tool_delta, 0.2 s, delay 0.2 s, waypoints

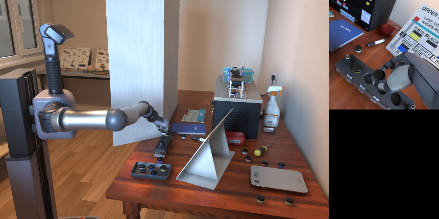R 2 581 1381, 4 91 42, 99 1 -10, 13, tips 13 22 104, 13 57 105, 6 38 53, -8 35 47. Base. Camera 676, 0 32 95, 100 -1 0

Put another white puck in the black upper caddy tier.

R506507530498500500487t501514496i501487496m500500501r500499501 B500500501
